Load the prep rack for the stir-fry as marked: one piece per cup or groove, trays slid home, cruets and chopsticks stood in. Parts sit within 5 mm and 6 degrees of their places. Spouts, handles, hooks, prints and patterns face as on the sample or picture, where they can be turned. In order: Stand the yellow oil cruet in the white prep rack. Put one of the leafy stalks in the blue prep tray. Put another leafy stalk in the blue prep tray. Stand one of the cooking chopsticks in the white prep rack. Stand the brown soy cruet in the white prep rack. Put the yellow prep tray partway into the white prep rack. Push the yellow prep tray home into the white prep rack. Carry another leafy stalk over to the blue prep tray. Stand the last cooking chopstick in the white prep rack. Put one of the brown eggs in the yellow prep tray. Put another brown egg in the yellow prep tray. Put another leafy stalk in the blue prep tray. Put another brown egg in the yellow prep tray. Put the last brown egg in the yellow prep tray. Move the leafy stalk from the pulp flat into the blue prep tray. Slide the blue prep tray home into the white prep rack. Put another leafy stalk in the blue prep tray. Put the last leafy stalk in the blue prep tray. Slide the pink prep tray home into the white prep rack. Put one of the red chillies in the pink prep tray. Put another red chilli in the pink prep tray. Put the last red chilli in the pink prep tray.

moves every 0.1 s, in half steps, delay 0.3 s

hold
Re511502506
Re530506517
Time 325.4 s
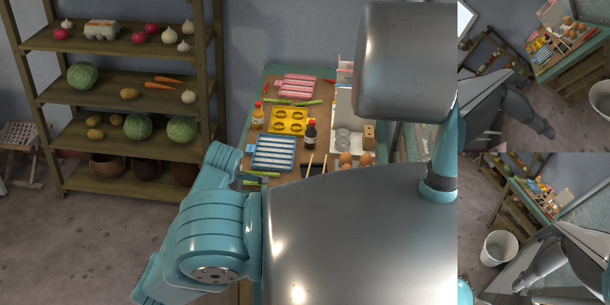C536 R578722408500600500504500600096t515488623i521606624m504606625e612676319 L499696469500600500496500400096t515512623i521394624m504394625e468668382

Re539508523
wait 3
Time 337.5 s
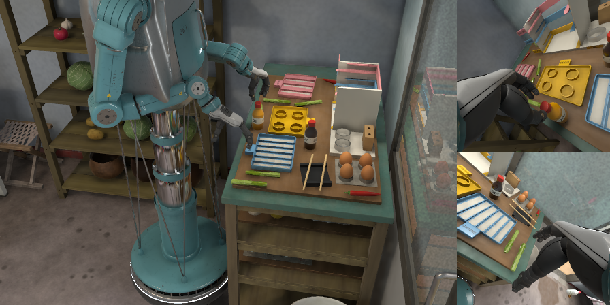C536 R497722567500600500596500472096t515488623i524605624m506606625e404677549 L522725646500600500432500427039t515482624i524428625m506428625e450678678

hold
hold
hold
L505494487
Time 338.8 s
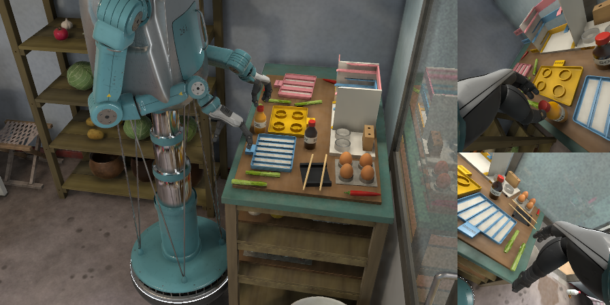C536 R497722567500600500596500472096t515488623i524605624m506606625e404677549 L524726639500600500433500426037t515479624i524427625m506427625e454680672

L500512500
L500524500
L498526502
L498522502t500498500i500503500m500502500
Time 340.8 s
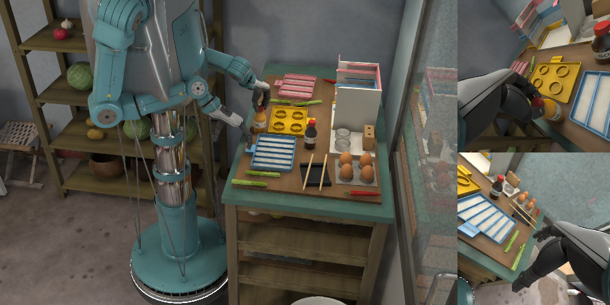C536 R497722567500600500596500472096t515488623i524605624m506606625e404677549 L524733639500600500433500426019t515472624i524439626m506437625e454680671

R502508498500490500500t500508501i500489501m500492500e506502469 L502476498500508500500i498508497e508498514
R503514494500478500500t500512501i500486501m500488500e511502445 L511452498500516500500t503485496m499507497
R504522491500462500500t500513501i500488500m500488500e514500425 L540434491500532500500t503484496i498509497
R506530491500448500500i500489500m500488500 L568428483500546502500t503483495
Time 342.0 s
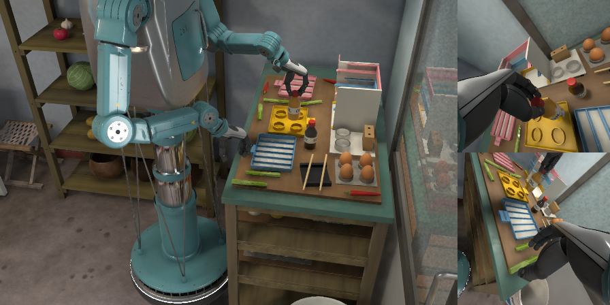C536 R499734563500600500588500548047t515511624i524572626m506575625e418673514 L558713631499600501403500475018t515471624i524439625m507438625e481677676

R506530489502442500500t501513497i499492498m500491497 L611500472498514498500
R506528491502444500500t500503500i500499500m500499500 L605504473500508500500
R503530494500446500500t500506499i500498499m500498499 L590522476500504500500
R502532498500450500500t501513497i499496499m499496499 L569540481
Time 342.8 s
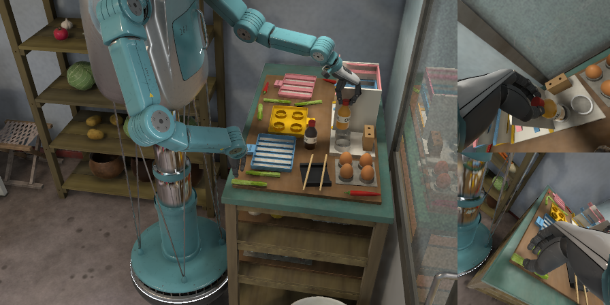C536 R501748559500600500525500597017t516532622i523563624m506564624e447662501 L601718620499600500400499495018t515471624i524439625m507437625e514659657

Rt500499500m500501500
hold
hold
hold
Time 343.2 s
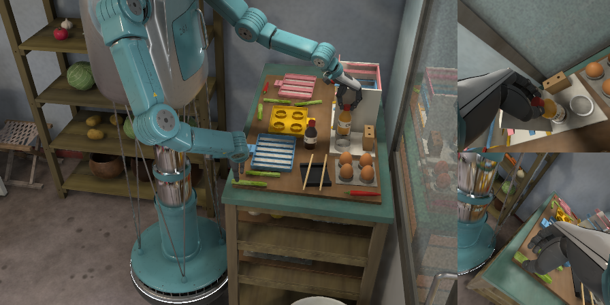C536 R501750560500600500518500598028t515525625i524568625m506568625e449664504 L601722620499600500400499495018t515471624i524439625m507437625e515657654

hold
L500498502498500498500
L502498502
L502502502
L500506502500498500500
L500508500
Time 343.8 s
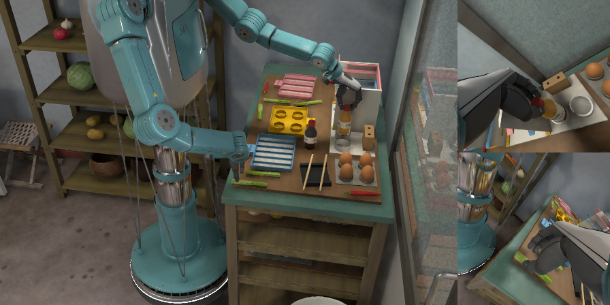C536 R501750560500600500518500598028t515525625i524568625m506568625e449664504 L601722620500600500400500495018t515471624i524439625m507437625e515657654

L500510500
L500510500
L500508500
L500508500
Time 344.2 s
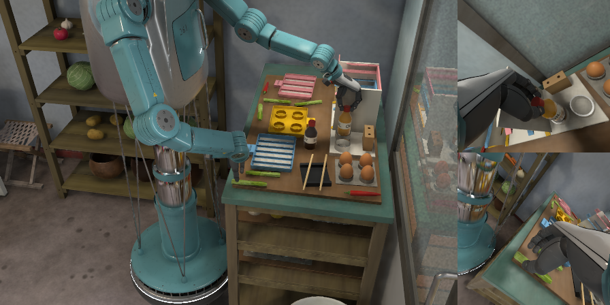C536 R501750560500600500518500598028t515525625i524568625m506568625e449664504 L602724621500600500400500494018t515471624i524439625m507437625e515657654

L500508498
L500510498
L500510500
L500510502t504482495
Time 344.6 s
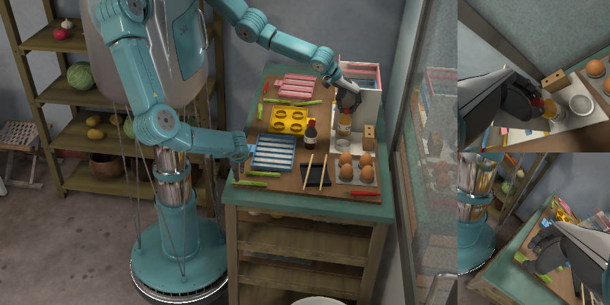C536 R501750560500600500518500598028t515525625i524568625m506568625e449664504 L602726621500600500400500494018t515471624i524439625m507437625e515657653

L500508500
hold
hold
hold
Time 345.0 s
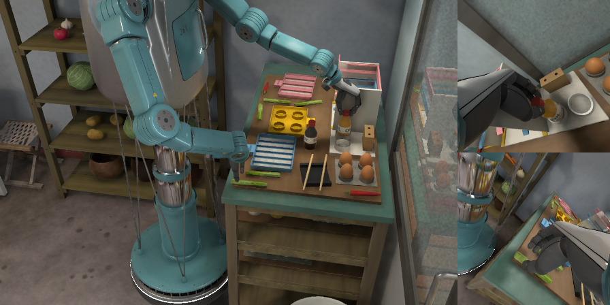C536 R501750560500600500518500598028t515525625i524568625m506568625e449664504 L602729621500600500400500494018t516471624i524439625m507438625e516656651

R498512498 L500502500t501490498i499505499m500504499
R496526497 L500500500t499500500i500501500m500501500
R496530499 L500490500t500501500i500499500m500499500
R498526500t500504500i500497500m500497500 L500482500t500501500i500498500m500498500
R500516500t500506500i500495500m500495500 L500484500t500501500i500498500m500497500
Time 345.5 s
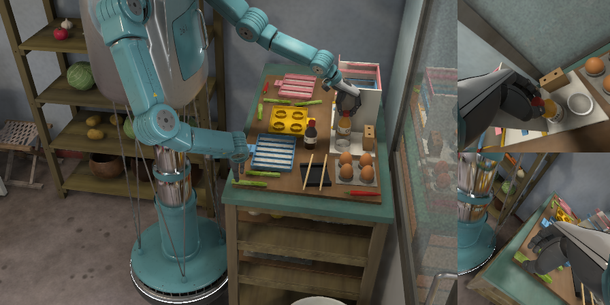C536 R501751559500600500518500598028t515525625i524568625m506568625e449664504 L602729620500600500400500494018t516472624i524439625m507438625e516656650

Ri500495500m500495500 Lt500502500i500497500m500497500
R502500498t500505500i500494500m500495500 Lt500507500i500490500m500492500
Rt500505500i500494500m500495500
Rt500502500i500494500m500494500 Lt500504500i499493500m500494500
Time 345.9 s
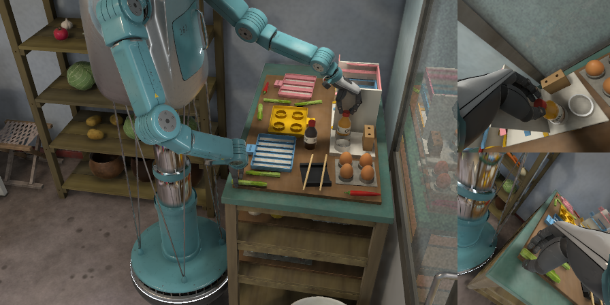C536 R501757560500600500518500598023t515528625i524566626m506566625e450666508 L602726620500600499400500494023t516474625i525437626m507435625e515657652

Rt500503499i500499499m500499499
Rt501507498i499498499m500498499
Rt501511497i499498499m500498498
R500496500t501509497
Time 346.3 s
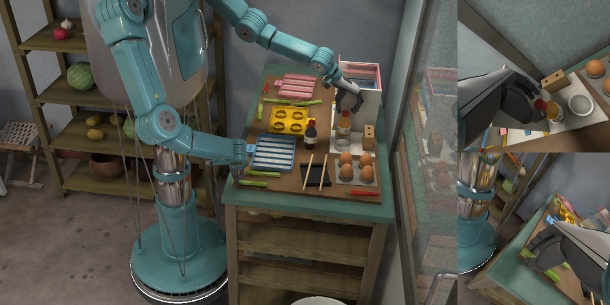C536 R501757559500600500518500598015t515531625i524561626m507561626e450666508 L602726620500600500400500494037t515480625i524428626m507428625e515657652

R502478502i499495498m499496498
R511460508i499494498m499495498
R531458528
R553464551
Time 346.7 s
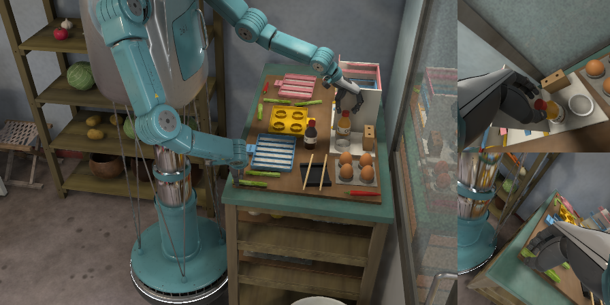C536 R501756559500600500518500598013t515533624i524561626m507562625e450666508 L602726620500600500400500494038t515480625i524427626m507427625e515657652

R565476574500500502500
R568490582
R559506574
R548518560
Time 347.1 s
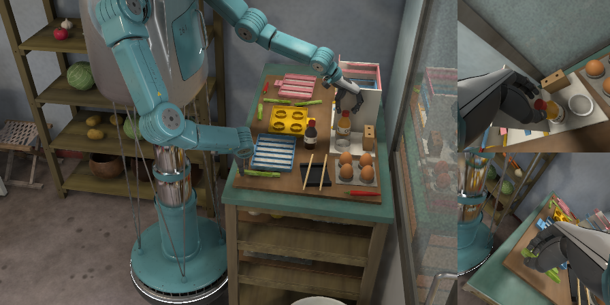C536 R507748565500600500518500598013t515533624i524560625m506561625e454664508 L602726620500600500400500494038t515480625i524427626m507427625e515657652

R528526536
R512528512
R502520500
hold
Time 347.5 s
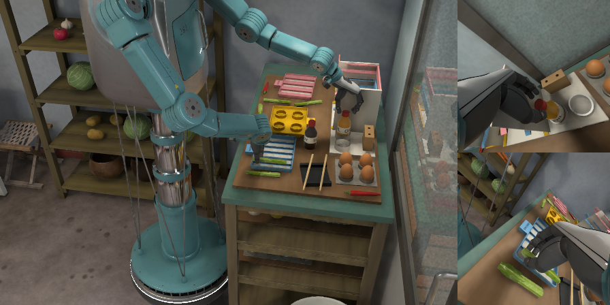C536 R520749581499600500518500598013t515532624i524560625m506561625e466666524 L602726620500600500400500494038t515480625i524427626m507427625e515657652

hold
R500500500
hold
hold
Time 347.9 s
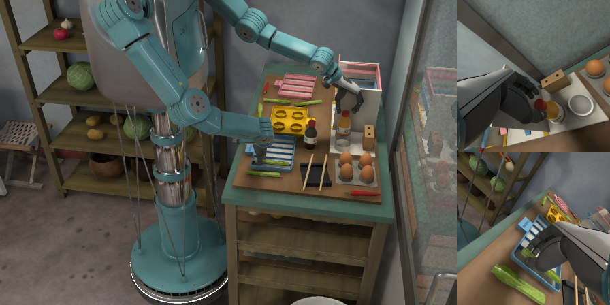C536 R521753583499600500518500598013t515533624i524560625m506561625e468667530 L602726620500600500400500494038t515480625i524427626m507427625e515657652

R502500500
R502498500500500498500t500506499i500497499m500497499
R502498500t500502500i500499500m500499500
Rt500499500i500501500m500501500
Ri500502500m500501500
Rt500498500i500502500m500502500
hold
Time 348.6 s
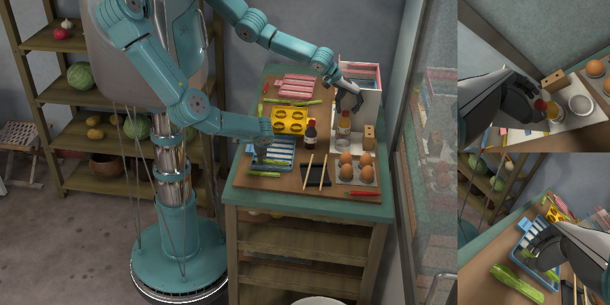C536 R522753583500600500518500598014t515532624i524561625m506561625e468667529 L602726620500600500400500494038t515480625i524427626m507427625e515657652

Rt500499500
hold
R500498498 L498498502500502500500t500495500i500504500m500503500
R500482498 L491490506500510500500t500495499i500502499m500501499
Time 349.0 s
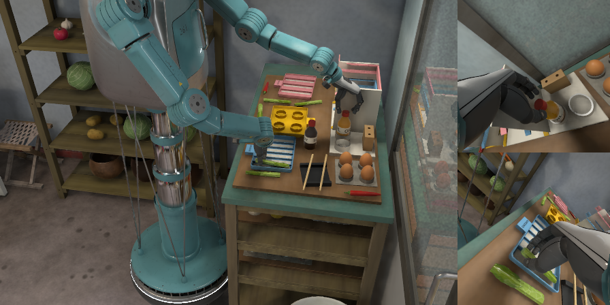C536 R522753583500600500518500598018t515530624i524563625m506563626e468667530 L602726620500600500400500494038t515480625i524427626m507427625e515657652

R499464494 L480480510500522500500t500492498i500504499m500503499
R494458477i500501500m500501500 L462474509500538500500t500499500i500501500m499500500
R488460455e486482436 L446470504500550500500t500497500i500502500m500502500e469526586
R481470431i500501500 L434476494500556500500t500494499i500503499m500503499
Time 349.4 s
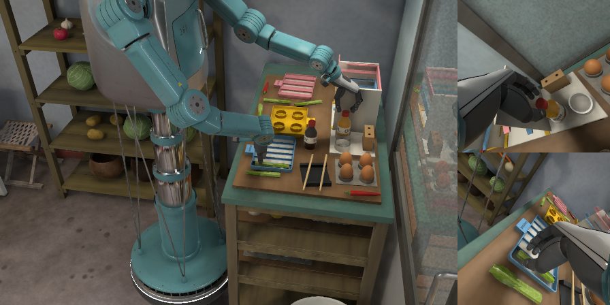C536 R522750582500600500518500598018t515530624i524563625m506563626e468666528 L600725621500600500400500499032t516476624i524430625m507429625e514658654

R473480416 L426486484500558502500t500501500i500501500m500501500
R472488411 L422494483500560502500t499500500
R475492418 L421498487500560502500t499504501m500500501
R483492438 L421502497500560502500
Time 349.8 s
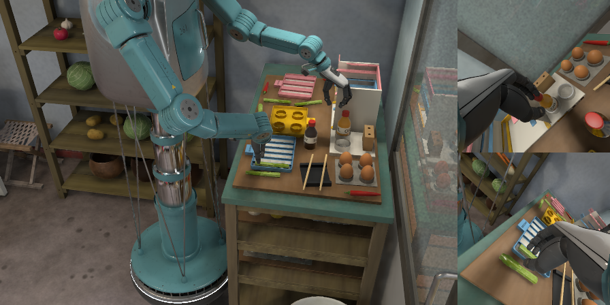C536 R519742571501600500518500598019t515530624i524564625m506564626e464663515 L588719621501600500407501536024t516471624i524432625m507431624e508664671

R491492460 L425502510500560502500
R496496481 L426502525500560502500t500501500
R497500493 L426500535500560502500
L427500543500560502500
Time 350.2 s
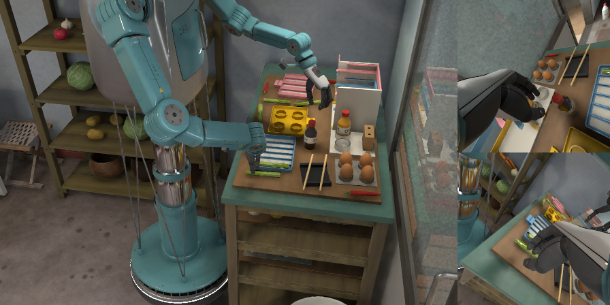C536 R514740555501600500518500598019t515530624i524564625m506564626e456660504 L571719619500600500431500573028t515474624i524432625m506431625e503664684

L429502550500560502500
L433502554500560502500
L438500557500560502500
L443502562500560502500
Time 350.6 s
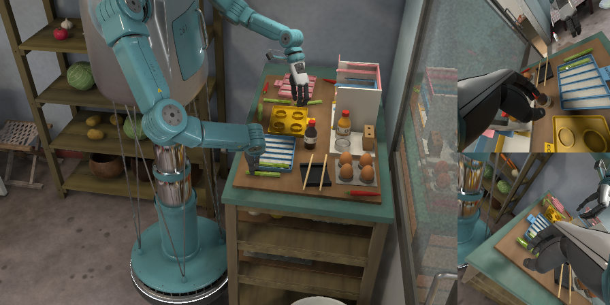C536 R514740554500600500518500598019t515530624i524564625m506564626e455660502 L555718627500600501470500595028t515475624i524432625m507431625e500659698

L448500568500560502500
L454500571500560500500
L457502575500560500500
L463504576502560502500
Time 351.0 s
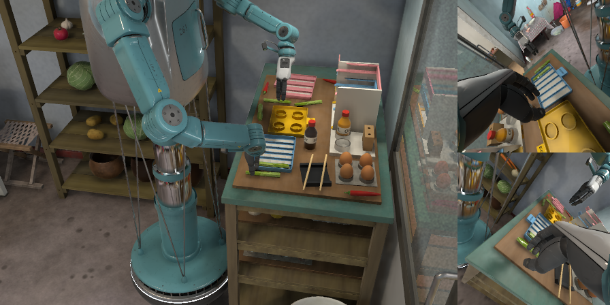C536 R514740554500600500518500598019t515530624i524564625m506564626e455660502 L541718640500600500515500599028t515475624i524432625m507431625e498653708

L469508576502560502500
L475518567502560500500
L479530557502560500500
L483542546500560500500
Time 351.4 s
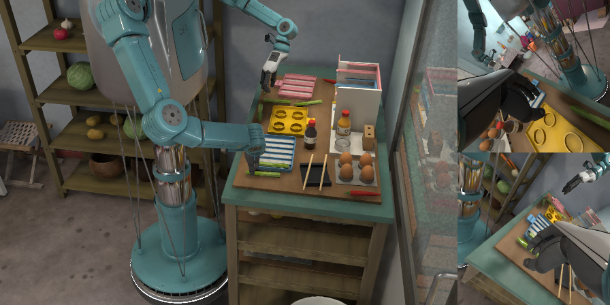C536 R514740554500600500518500598019t515530624i524564625m506564626e455660502 L532719656500600500557500582028t515475624i524432625m507431625e496648714

L487550536500558500500
L488560528502558500500
L492568521502560500500
L495576513500560500500
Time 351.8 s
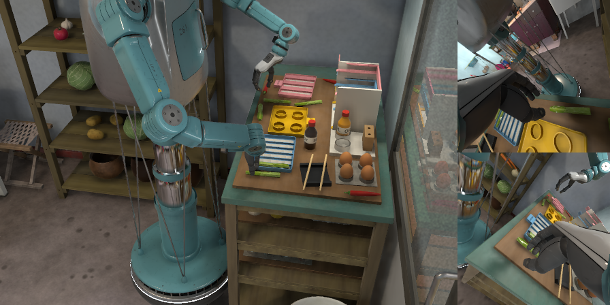C536 R514740554500600500518500598019t515530624i524564625m506564626e455660502 L528726668500600499587500550029t515475624i524432625m507431625e498648712

L496576509500554498500
L499564504500540498500
L500548502502524498500
L500526500502510498500
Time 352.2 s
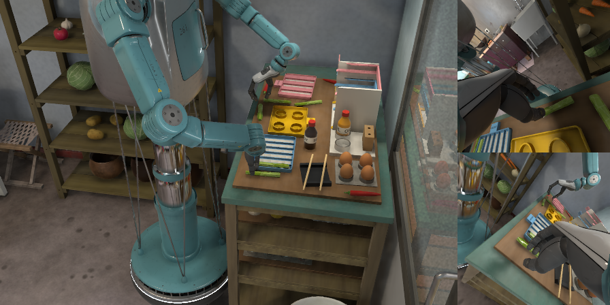C536 R514740554500600500518500598019t515530624i524564625m506564626e455660502 L526741672499600500600501508028t515475624i524432625m507431625e502654702

L500508500500502500500
L500500500
hold
hold
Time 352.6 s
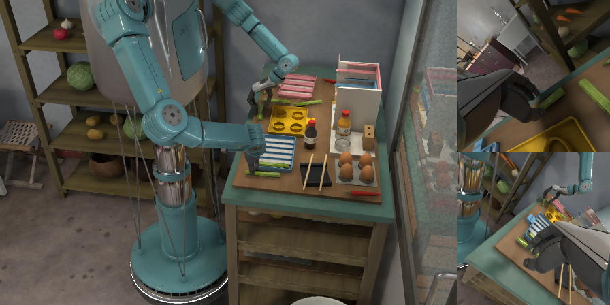C536 R514740554500600500518500598019t515530624i524564625m506564626e455660502 L526750672500600501600500492028t515475624i524432625m507431625e504659694

hold
L498514502
L496530501500498500500
L496532499
L498526498t500497500i500502500m500503500
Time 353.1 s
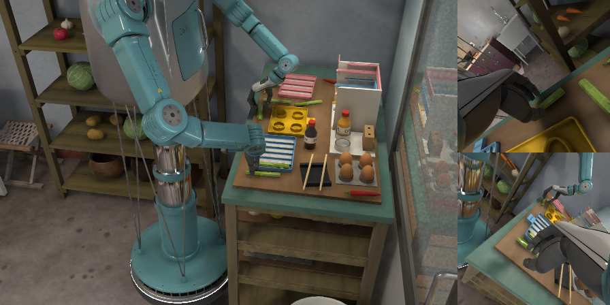C536 R514740554500600500518500598019t515530624i524564625m506564626e455660502 L526750672500600500600500492028t515475624i524432625m507431625e504659694

L500516498t500495500i500505500m500505500
L500506502m500505500
Lt500496500i500505500m500505500
Lt500496500i500505500m500505500
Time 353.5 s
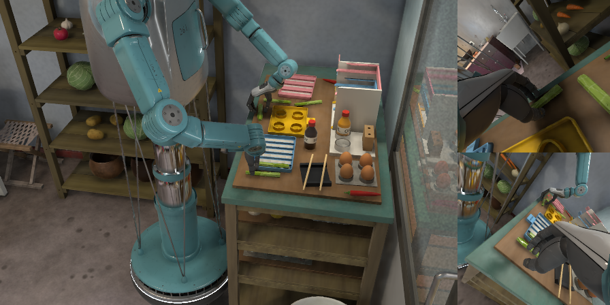C536 R514740554500600500518500598019t515530624i524564625m506564626e455660502 L525756672500600500600500493028t515474624i524432625m507432625e504661689

Lt500496500i500505500m500505500
Lt501500500i500501500m500501500
Lt501496499i500501499m500501499
Lt501491497i499502498m500503498
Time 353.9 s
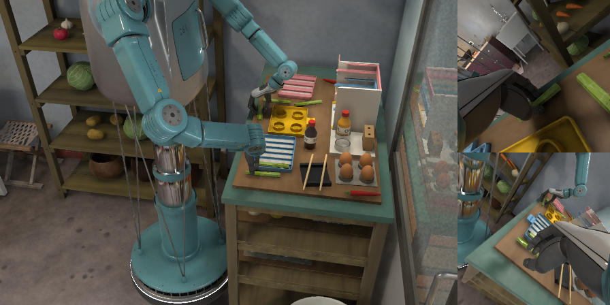C536 R514740554500600500518500598019t515530624i524564625m506564626e455660502 L525757672500600500600500493017t515470624i524438625m507438625e504662688

L500496500i499503499
L501476496500492500500t500492498i499504499
L502456490500480500500
L508448469500464500500m499504499
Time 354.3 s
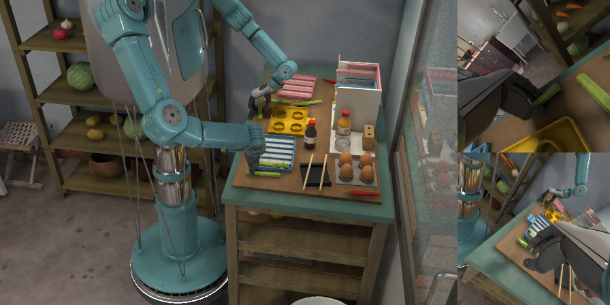C536 R514740554500600500518500598019t515530624i524564625m506564626e455660502 L525757672500600500600500493015t516468624i524438625m507439625e504662688

L511452443500448500500
L516468417498440500500
L519482400498438500500
L521492392500438500500e504514470
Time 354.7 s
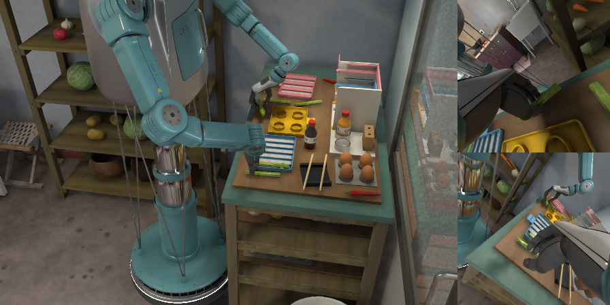C536 R514740554500600500518500598019t515530624i524564625m506564626e455660502 L526748667500600500599500513014t515468624i523439625m506439625e503659694

L521496390500438500500
L521498390498438500500
L521500392498438500500
L520502394498438500500
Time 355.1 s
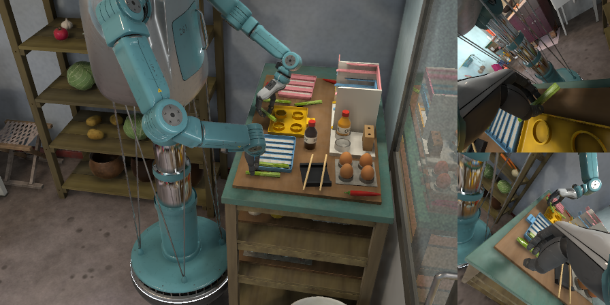C536 R514740554500600500518500598019t515530624i524564625m506564626e455660502 L530744646500600501583499556014t515468624i523439625m506439625e502661691

L520506398500440500500
L515522419500442500500
L511538445498448498500
L505544472498464498500
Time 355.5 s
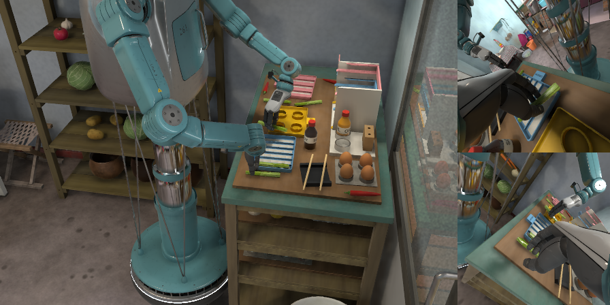C536 R514740554500600500518500598019t515530624i524564625m506564626e455660502 L535744622500600500549500587014t515468624i523439625m506439625e501666683

L500540492500482500500
L500524500
L500508502500498498500
hold
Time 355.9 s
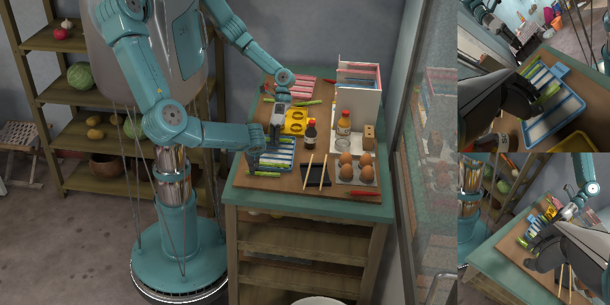C536 R514740554500600500518500598019t515530624i524564625m506564626e455660502 L537752612500600500518500598014t515468624i523439625m506439625e497670676

hold
hold
L500502502500506500500
L499502504500508502500t500495499i500503500m500503499
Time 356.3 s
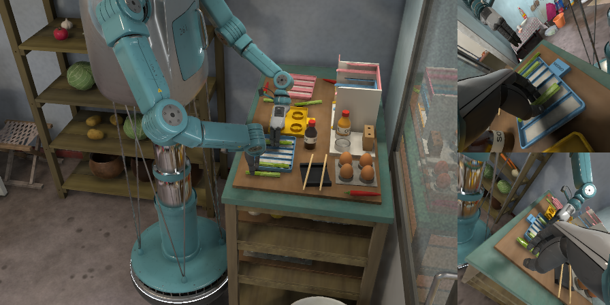C536 R514740554500600500518500598019t515530624i524564625m506564626e455660502 L537754612501600500516500599014t515468624i523439625m506439625e497671674

Lt500498500i500501500m500501500
L500500500500502500500t500501500i500499500m500499500
Lt500501500
Lt500501500i500498500m500498500
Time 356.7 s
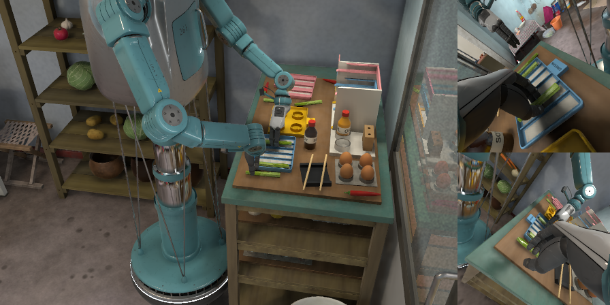C536 R514740554500600500518500598019t515530624i524564625m506564626e455660502 L537754613500600500520500598014t515468624i524439626m506439625e497670674

hold
hold
Li500499500
L500496500
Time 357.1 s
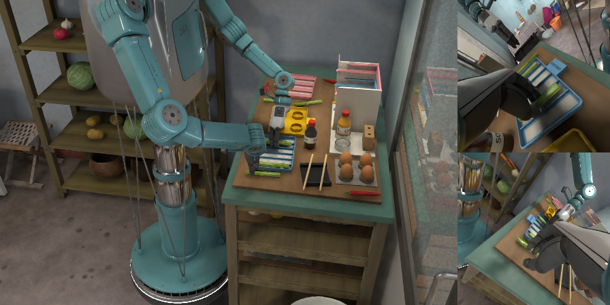C536 R514740554500600500518500598019t515530624i524564625m506564626e455660502 L537754613500600500521500598018t515470625i523437625m506437626e497670674

L502476500500494500500
L504450503502486500500m500499500
L512422512500472500500
L522404523500458500500t500501500
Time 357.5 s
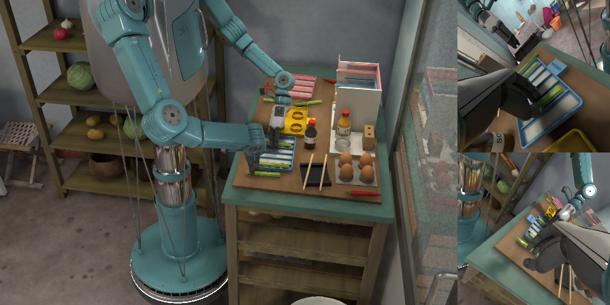C536 R514740554500600500518500598019t515530624i524564625m506564626e455660502 L537753612500600500520500598019t515470625i524436625m506437626e497670674

L534396533500450500500
L542396537500450502500
L543398539500450502500
L543398539500450500500
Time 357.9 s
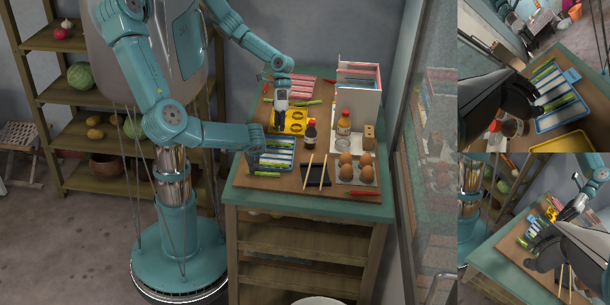C536 R514740554500600500518500598019t515530624i524564625m506564626e455660502 L540735616500600500496500600019t515470625i524436625m506436626e495668687

L542398538500450500500
L542398537500450500500
L542400537500450500500
L538406534500454500500
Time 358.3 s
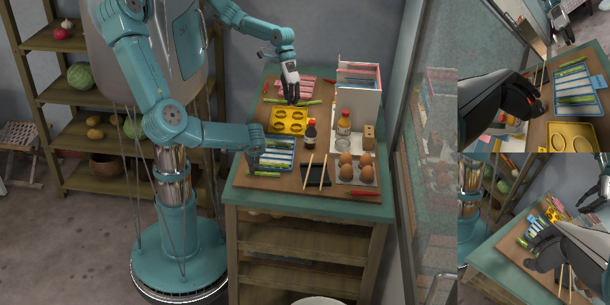C536 R514740554500600500518500598019t515530624i524564625m506564626e455660502 L550713624500600500460500591020t515471625i524436625m506436626e493663698

L530426526500464500500
L519450518500476500500
L511474508500488500500
hold
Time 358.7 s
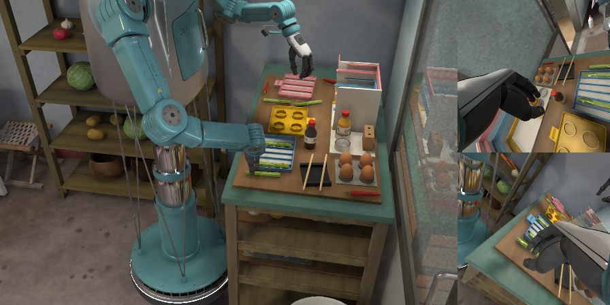C536 R514740554500600500518500598019t515530624i524564625m506564626e455660502 L558692632500600500430500572020t515471625i524436625m506436626e495659702

hold
hold
hold
hold
hold
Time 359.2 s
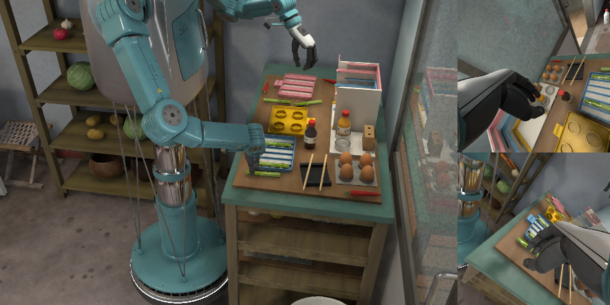C536 R514740554500600500518500598019t515530624i524564625m506564626e455660502 L560687633500600500425500566020t515471625i524436625m506436626e497658702

hold
B501496496
B502484485
L499500496 B504469470
B505456457
B506449449
B506448449
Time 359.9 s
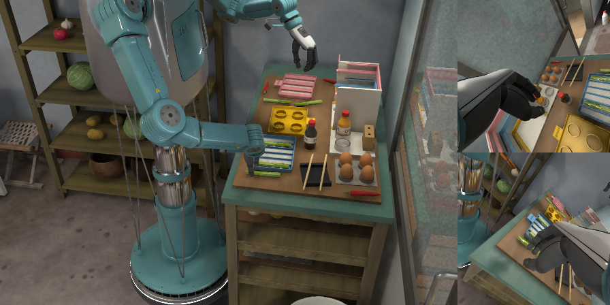C536 R512740550500600499520500598019t515530624i524564625m506564626e453660499 L560687629500600500426500568020t515471625i524436625m506436626e498658698

B505453454
B504464464
B502479479
hold
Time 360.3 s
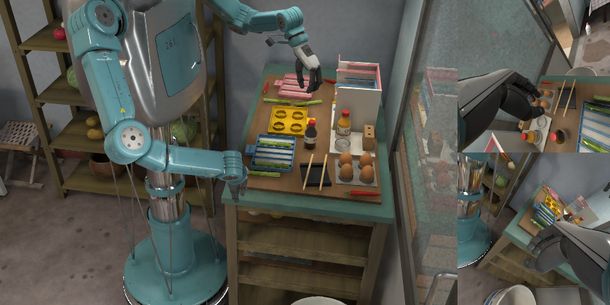C536 R499740517500600500534500594019t515530624i524564625m506564626e433660477 L558687588500600500437500578020t515471625i524436625m506436626e507658667

hold
hold
hold
hold
